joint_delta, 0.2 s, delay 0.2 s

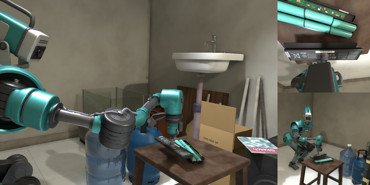R joints 118 40 -61 77 70 -101 29, 669 -298 508, 2 -1 -100, 4 -100 1, 0. Torso joints 11. Camera 79 -893 836, 58 80 -15, 81 -58 2

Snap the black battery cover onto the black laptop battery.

R584380464262435572502500
